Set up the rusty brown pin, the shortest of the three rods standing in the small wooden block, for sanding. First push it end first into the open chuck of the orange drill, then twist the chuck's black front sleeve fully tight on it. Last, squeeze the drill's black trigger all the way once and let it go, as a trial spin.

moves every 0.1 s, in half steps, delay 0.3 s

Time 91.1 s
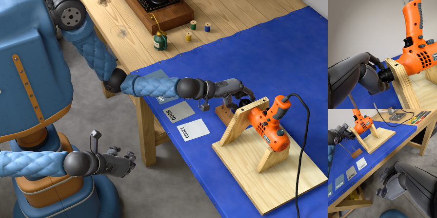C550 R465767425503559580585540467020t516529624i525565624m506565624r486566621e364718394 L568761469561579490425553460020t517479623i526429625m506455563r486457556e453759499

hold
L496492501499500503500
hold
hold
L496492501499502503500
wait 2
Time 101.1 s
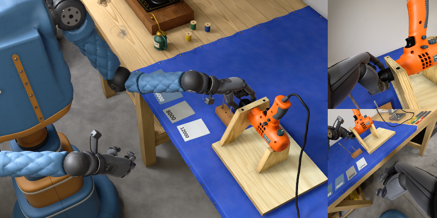C550 R465767425503559581585540467020t516529624i525565624m506565624r486566621e364718394 L568761469551585485419540458020t517479623i526429625m506455563r486457556e457758499

L496492501499500503500
hold
hold
hold
hold
L496492501499502503500
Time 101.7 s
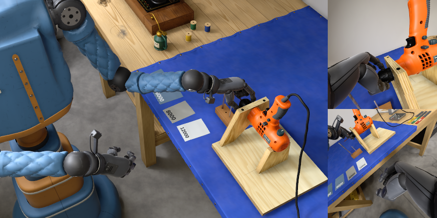C550 R465767425503559581585540467020t516529624i525565624m506565624r486566621e364718394 L568761469549585484419539457020t516479623i526429625m506455563r486457556e457757498

hold
hold
hold
L496492501498500504500
hold
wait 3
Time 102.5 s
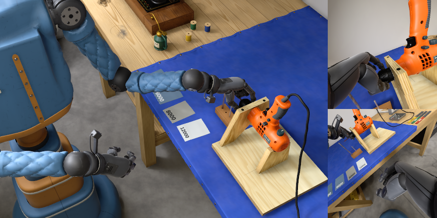C550 R465767425503559580585540467020t516529624i525565624m506565624r486566621e364718394 L568761469548586483418537456020t516479623i526429625m506455563r486457556e458757498

L496492501499502503500
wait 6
L496492501499502503500
hold
hold
L496492501498500504500
hold
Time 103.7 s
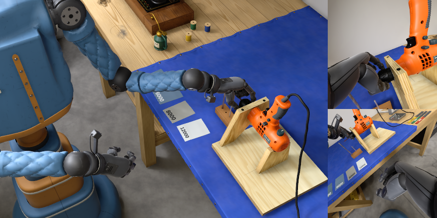C550 R465767425503559581585540467020t516529624i525565624m506565624r486566621e364718394 L568761469547586483418537457020t516479623i526429625m506455563r486457556e458757498

hold
hold
hold
L496492501499502503500
hold
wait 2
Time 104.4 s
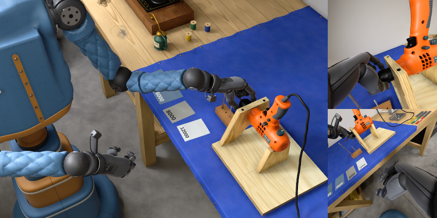C550 R465767425503559581585540467020t516529624i525565624m506565624r486566621e364718394 L568761469547587482417535456020t516479623i526429625m506455563r486457556e458757498

hold
hold
L496492501498502504500
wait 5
L496492501499500503500
hold
L496492501499502503500
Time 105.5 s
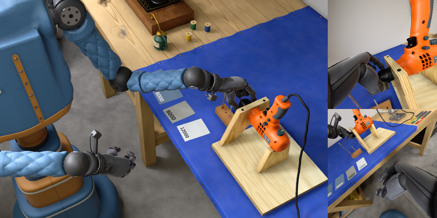C550 R465767425503559581585540467020t516529624i525565624m506565624r486566621e364718394 L568761469545587481417534456020t516479623i526429625m506455563r486457556e459757498

hold
hold
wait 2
L496492501498502504500
hold
hold
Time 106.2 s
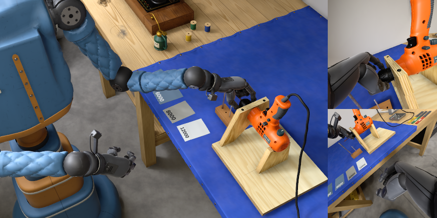C550 R465767425503559581585540467020t516529624i525565624m506565624r486566621e364718394 L568761469544588481416533456020t516479623i526429625m506455563r486457556e459756498

hold
hold
L496492501499500503500
hold
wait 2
L496492501499502503500
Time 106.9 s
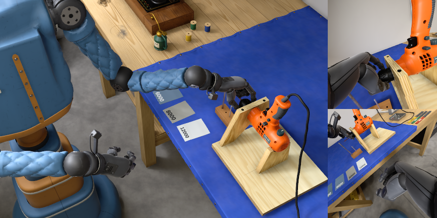C550 R465767425503559581585540467020t516529624i525565624m506565624r486566621e364718394 L568761469543588480416532456020t516479623i526429625m506455563r486457556e460756498

hold
hold
hold
hold
L496492501498502504500
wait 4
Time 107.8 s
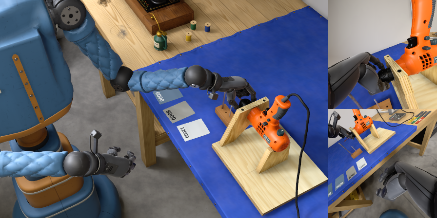C550 R465767425503559581585540467020t516529624i525565624m506565624r486566621e364718394 L568761469543588480416531456020t516479623i526429625m506455563r486457556e460756497

hold
hold
L496492501499500503500
hold
hold
L497492502499502503500
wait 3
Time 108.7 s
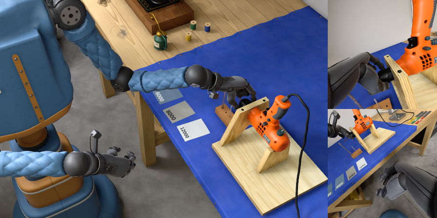C550 R465767425503559581585540467020t516529624i525565624m506565624r486566621e364718394 L568761469542589480416529455020t516479623i526429625m506455563r486457556e460756497

L496492501498502504500
hold
hold
hold
hold
hold
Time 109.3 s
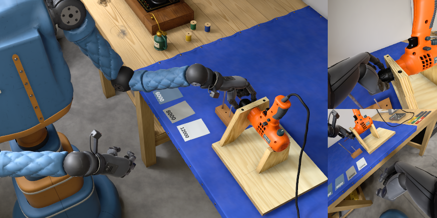C550 R465767425503559581585540467020t516529624i525565624m506565624r486566621e364718394 L568761469540589479415528455020t517479623i526429625m506455563r486457556e461756497

hold
hold
L496492501499500503500
hold
hold
L497492502498502504500
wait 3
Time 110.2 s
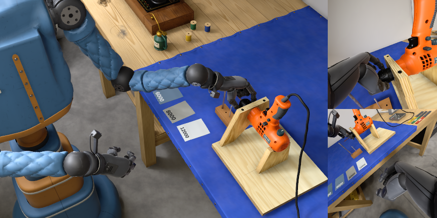C550 R465767425503559581585540467020t516529624i525565624m506565624r486566621e364718394 L568761469540589479415527455020t516479623i526429625m506455563r486457556e461755497

hold
hold
hold
hold
hold
L496492501498502504500
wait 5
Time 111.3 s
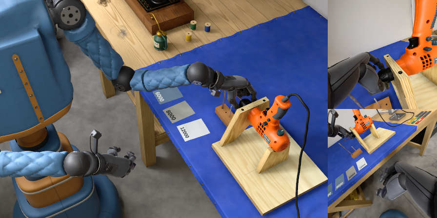C550 R465767425503559580585540467020t516529624i525565624m506565624r486566621e364718394 L568761469538590477414525455020t517479623i526429625m506455563r486457556e461755497

L497492499499500503500
hold
hold
L497492502499502503500
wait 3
L496492501497502502500
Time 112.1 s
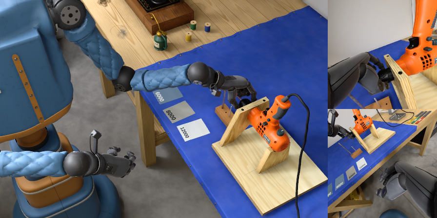C550 R465767424503559581585540467020t516529624i525565624m506565624r486566621e364718394 L568761469537590478414524455020t516479623i526429625m506455563r486457556e462755497

hold
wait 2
L497492499499500503500
hold
L497492502499502503500
hold
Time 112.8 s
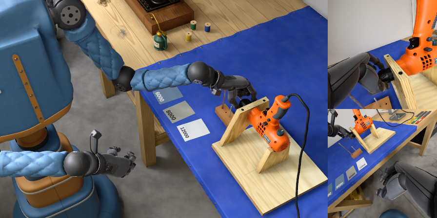C550 R465767425503559581585540467020t516529624i525565624m506565624r486566621e364718394 L568761469536590476414523455020t516479623i526429625m506455563r486457556e462755497

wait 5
L497492499499502503500
hold
hold
L496492501498500504500
hold
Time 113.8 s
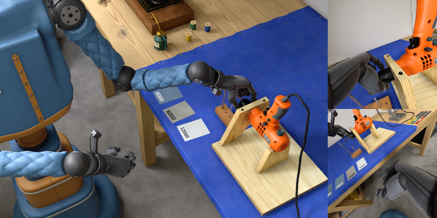C550 R464767425503559581585540467020t516529624i525565624m506565624r486566621e364718394 L568761469535591476414522455020t516479623i526429625m506455563r486457556e462754496

hold
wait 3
L497492502499502503500
hold
hold
hold
